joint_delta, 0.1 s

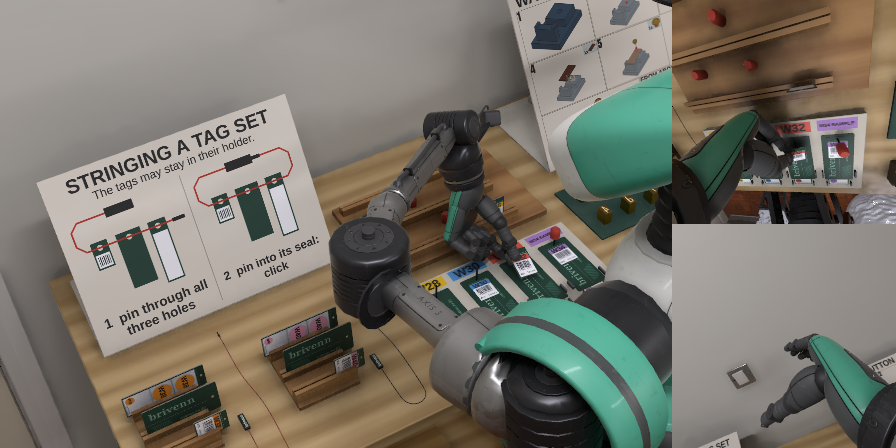R joints 95 83 -41 140 -128 75 -58, 457 -237 1324, 80 49 -34, 59 -75 31, 96, tips 15 -12 123, 21 106 124, 4 106 125, -13 107 122, -28 104 102. L joints 92 -3 -95 69 105 -93 83, 358 -135 889, -84 -8 -54, -52 -20 83, 0, tips 15 -39 124, 17 -50 125, 7 -45 64, -10 -42 58, -21 -41 52. Torso joints 237. Camera -266 766 1995, 54 -49 -69, -71 -70 -7

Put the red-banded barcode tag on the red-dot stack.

R499501499501499499501500 L494523520558442518508501t500496499i501502500m500500500r500501500l501501501
